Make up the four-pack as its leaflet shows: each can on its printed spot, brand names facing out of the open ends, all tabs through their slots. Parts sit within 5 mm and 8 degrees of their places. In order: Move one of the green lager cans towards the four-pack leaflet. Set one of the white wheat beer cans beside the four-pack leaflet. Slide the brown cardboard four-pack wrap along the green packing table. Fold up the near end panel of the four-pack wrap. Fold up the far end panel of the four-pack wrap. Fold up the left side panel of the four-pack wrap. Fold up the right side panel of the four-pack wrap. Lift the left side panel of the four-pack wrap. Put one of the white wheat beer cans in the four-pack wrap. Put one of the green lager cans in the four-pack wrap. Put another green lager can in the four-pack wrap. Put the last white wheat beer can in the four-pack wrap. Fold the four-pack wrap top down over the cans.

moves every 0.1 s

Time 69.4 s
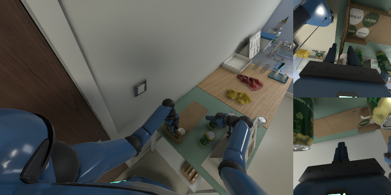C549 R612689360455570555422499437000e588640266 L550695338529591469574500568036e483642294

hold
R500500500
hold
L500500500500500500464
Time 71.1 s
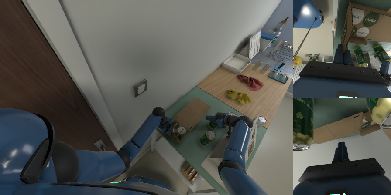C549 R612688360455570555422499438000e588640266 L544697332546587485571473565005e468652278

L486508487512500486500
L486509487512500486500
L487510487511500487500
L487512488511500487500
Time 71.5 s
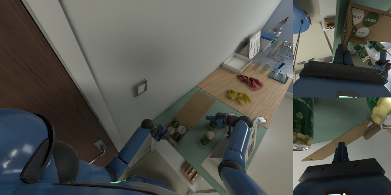C549 R612689360455571555422499438000e588640266 L538700326563577501563448558005e454655260

L488512489511500487500
L489512490510500488500
L492509493507500492500
L497504497503500496500
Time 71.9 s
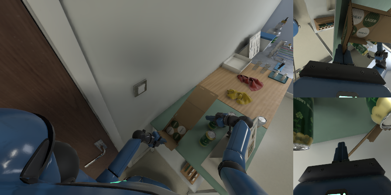C549 R612688360455571555422500438000e588640266 L533705322575565511553431549005e447655249

hold
hold
hold
hold
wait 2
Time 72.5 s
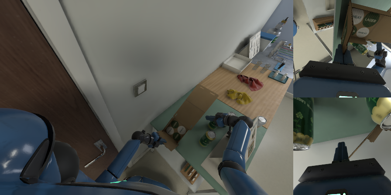C549 R612689360456571555422499438000e588640266 L533705322576564511552429548005e446655248

hold
L500499499
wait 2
R497505505
R494510510500501499500
R491508513
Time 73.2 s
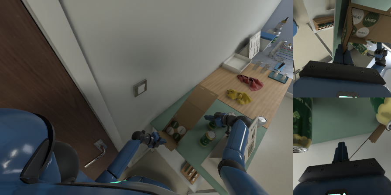C549 R611691363456571555421500438000e587640268 L533705322576564511552429548005e446655248

R489503511
R488491502501501500500
R487480492501503501500
R487479488502503501500 L502497501498500503500
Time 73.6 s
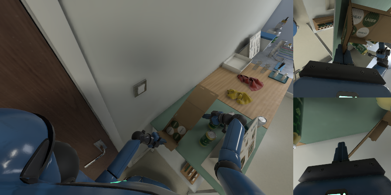C550 R606689364457570556421500439000e584642265 L533705321576564511552429548005e446655248

R488483489502503501500 L504494503495500506500
R490490490502504501500 L506492506494500507500
R490495491502504502500 L507492508493500508500
R489497491502503502500 L508492508492500508500
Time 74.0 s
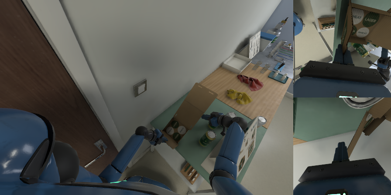C549 R601682359460568562417501445000e578647258 L535702324569572506559440554005e450655255

R488499490502503501500 L508493507493500508500
R486501488503503501500 L508493507493500508500
R485503487503503501500 L508493507493500508500
R485504487502503502500 L508494507493501507500
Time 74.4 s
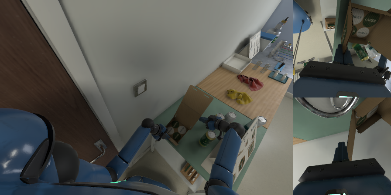C549 R596682355462565566414501449000e572651250 L538699327561580498564452560005e457655264

R484503489502503502500 L508495507493501507500
R484499494502503501500 L507496506494500506500
R484494498501502501500 L505497504496500504500
R485493498501501501500
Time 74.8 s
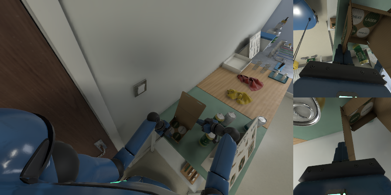C549 R589683351464563569412501453000e566653243 L541697330553584490568465564005e463654272

R488495495501501500500
R489497493501501500500
R489500492501501501500
R490502492
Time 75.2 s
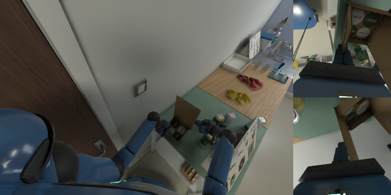C549 R583681349465561571411501455000e563655239 L542697330552584490568466565005e463654272

R491503492500501501500 L501500500
R491503491
R491504492501501501500
R494502495
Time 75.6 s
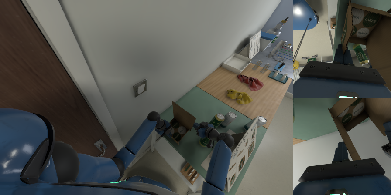C549 R579682345465561572410501456000e560655234 L542697330552585490569466564005e463654273

R499500499 L500500500500500500500
R505498502
R511496503
R515493499
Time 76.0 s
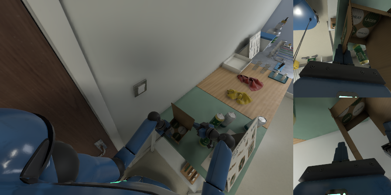C549 R581682345465560572410501456000e560655235 L542697330552585490569466564005e464654273

R516491493
R515491490
R513492491
R508495495
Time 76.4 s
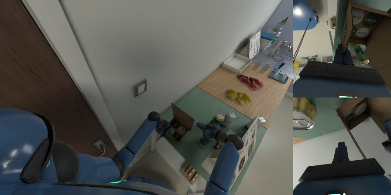C549 R588678342465560572410501456000e562655235 L542697330552585490569466564005e463654273

hold
hold
hold
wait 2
R499499499
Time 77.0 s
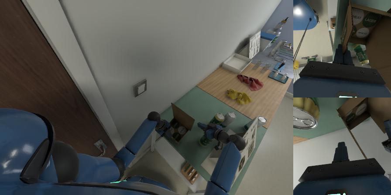C549 R588678341465560572410501456000e562655235 L542697330552585490569466564005e463654273

hold
hold
hold
R502492497497504500500 L506492503499496501500
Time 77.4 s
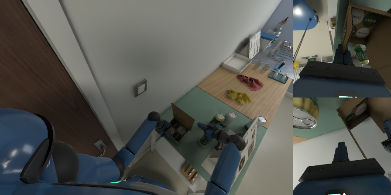C549 R588677341466560572410500457000e562655235 L542697330552585490568466565005e463654273

R504485493494508500500 L513485508498492502500
R506488487491514500500 L519486512497488503500
R508495483488518500500 L523492513496485504500
R509498482488520500500 L525496514496483504500
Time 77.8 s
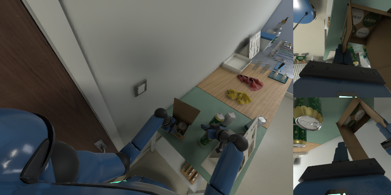C549 R591673335482571568402495479000e559655232 L551692336548587495556473579005e469652278

R510500481489522500500 L525497515496483503500
R510501481491522499500 L525498515496483502500
R510500482492522498500 L524498515495483502500
R510499482494523498500 L524498515495483502500
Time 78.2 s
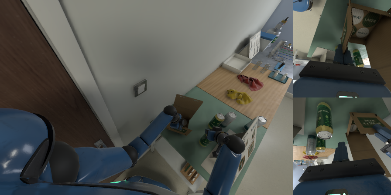C549 R596673326506580560401497514000e556656227 L562692342545589501534482592005e478648285

R509500482495522498500 L524498515495483502500
R507500485497518498500 L525498514495484501500
R505499489498513498500 L525498514495484501500
R503499495499507499500 L524498514495483500500
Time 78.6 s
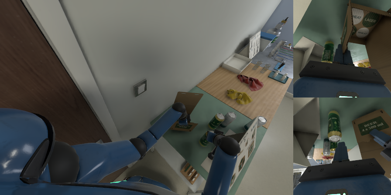C549 R598673321521582553407500537000e554655223 L572691348543590504512490599005e488641292

L524498514495483500500
L524500514495484500500
L523501514495485499500
L518504510497488499500
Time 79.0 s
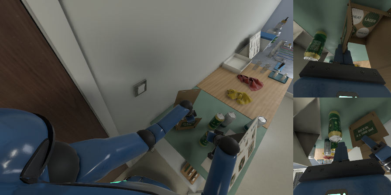C549 R599673320522582553408500539000e554655223 L584692355541591507485499599005e498633298

L511507506498492499500
L505508503
R499500499 L501507501500499500500
L499504500
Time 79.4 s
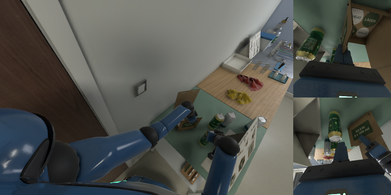C549 R599673320522582553408500539000e554655223 L586695356541591508480500598005e502629300

hold
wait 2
L500500500500500500530
hold
hold
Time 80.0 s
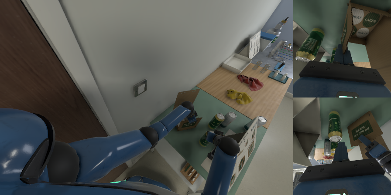C549 R599673320522582553408500539000e554655223 L586695356541591508480500598010e502629300

hold
L500500500
hold
L500495500
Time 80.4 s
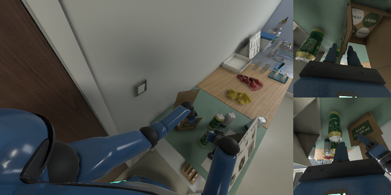C549 R599673320522582553408500539000e554655223 L586695356541591508480500598035e502629300

L500486500
L500479500
L500475499
L500476499
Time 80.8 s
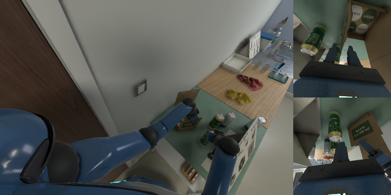C549 R599673320522582553408500539000e554655223 L586686356541591509480500598035e501630299

L500480500
L500486500
hold
L500499500
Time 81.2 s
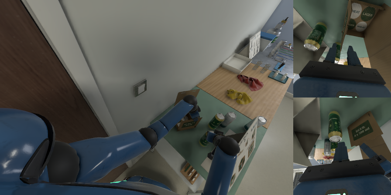C549 R599673320522582553408500539000e554655223 L586681356541591508480500598035e501630299

hold
hold
R509494507500502500540 L490493497500497500500
R520489514499505500540 L478488494500494500500
R530491522499509501540 L466492490501491501500
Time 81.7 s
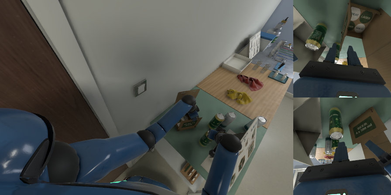C549 R601671323523582552409500541000e556656228 L583679355541591510477500597035e497634297

R538496528499511501540 L457498487501488501500
R541498530499512500540 L453503485501486500500
R542499530499512500540 L452505485501486500500
R542500530499512500539 L452505485501487500500
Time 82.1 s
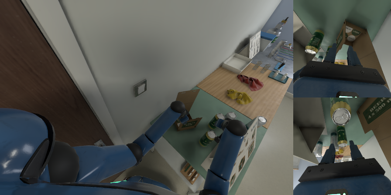C549 R621670336532583545418500557053e566653246 L561678349538590520457498590035e482646285

R542500530500513500500 L452505485502487500500
R542500530500513500500 L452505485502486499500
R542500530500512499500 L452505485502486499500
R542500530501512498500 L452506485502487499500
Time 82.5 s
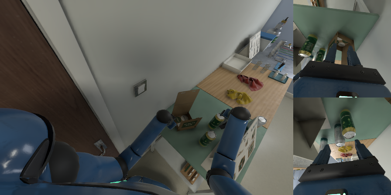C549 R640670350539584538430500572078e577646263 L540680342534589530439496579035e466654271

R541501529501512499500 L452506485502487498500
R539503528501511499500 L452505485502486497500
R536505526501510498500 L452504485502486497500
R528509520501507498500 L452505485503487497500
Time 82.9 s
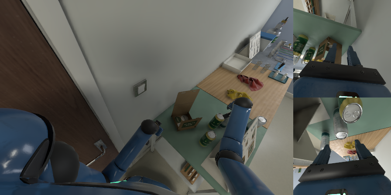C549 R657672363547583531444501583078e587634277 L519683335530587539424497565035e450655255

R518511512501504499500 L453505485503488497500
R508508505501502500500 L454504485503488497500
R502502501 L456504486503488497500
L465503488502490497500
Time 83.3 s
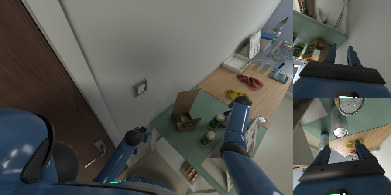C549 R662675366548582530447500585078e591629281 L498685329526583548413499549035e437652237

L475502492502493498500
L487501496
L497501499500499500500
hold
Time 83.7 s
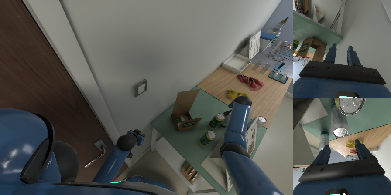C549 R662675366549582530447500585078e591629281 L491685327525582551410500543035e435649230

hold
hold
hold
R502508501500502499500
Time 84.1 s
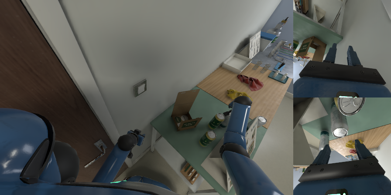C549 R662675366549582530447500585078e590629281 L491685327525582551410500543035e435649230

R505518502500503499500
R506520502500502500500
R506518502
R504515502
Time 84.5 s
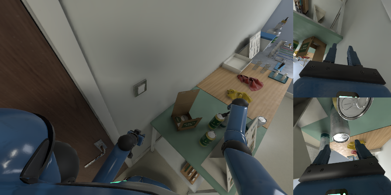C549 R665683367550582528450501586078e592626283 L491685327525582551410500543035e435649230

R501512501
R500506500
hold
hold
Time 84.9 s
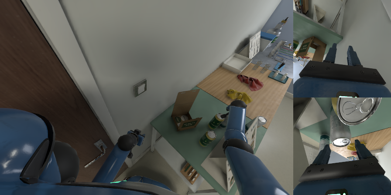C549 R665687367550582529450501586078e593625284 L491685327525582551410500543035e435649230

hold
R500500500500501500460
R500500500500501500460
R500499500500500500460
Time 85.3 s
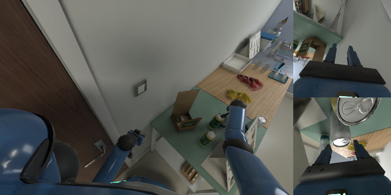C549 R665687367550582528450501587070e593625285 L491685327525582551410500543035e435649230

R500499500500500500460
R500500499500500500460
R500500500500500500490
R499499500500499500490
R497493500500495500490
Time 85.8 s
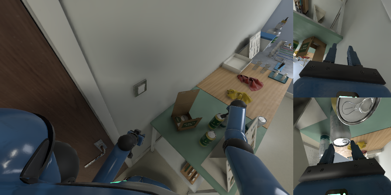C549 R665687367550582528450501587051e593625284 L491685327525582551410500543035e435649230

R494486502500490500500
R492482509501485500500
R489484514501482500500
R488485518500481499500
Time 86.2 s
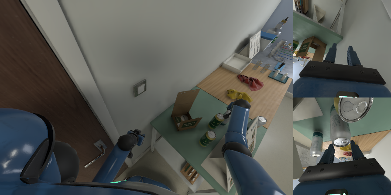C549 R661681371542582539433500574051e592628281 L491685327525582551410500543035e434649230

R487487520500480499500
R486489521501480500500
R485489521500481500500
R482485521500482500500
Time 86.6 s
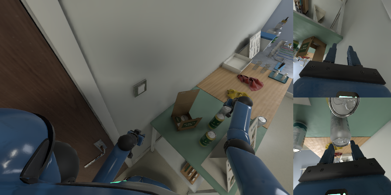C549 R655677380529582550414500550051e594624284 L491685327525582551410500543035e434649229

R476481520501482500500 L499499499
R466481511501484499500
R456483501500486499500
R454490494500484500500
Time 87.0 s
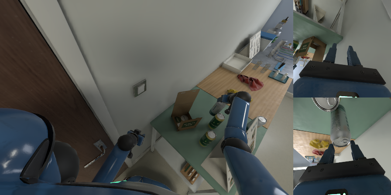C550 R641670385516582556404501527051e590626284 L491685327525582551410500543035e434649229

R457495492500482500500
R461501490500481500500
R463503489500481500500
R465503485500482500500
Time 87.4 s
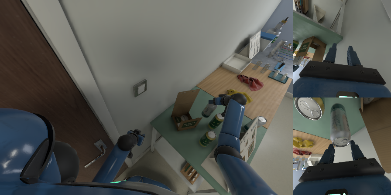C549 R623670382500582558400501498051e584634279 L491685327525582551410500543035e435649230

R468503481500484500500
R477502479500489500500
R487500480500494500500
R495500487
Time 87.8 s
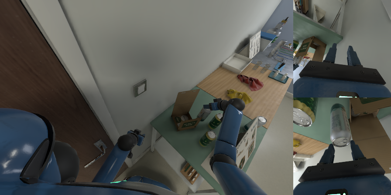C549 R613671374489582557402501481051e581640272 L491685327525582551410500543035e435649230

hold
hold
R500498500
hold
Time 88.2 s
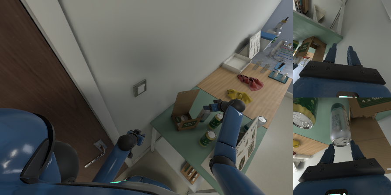C549 R612672373489582557402501480051e580640271 L491685327525582551410500543035e434649229

hold
hold
hold
hold
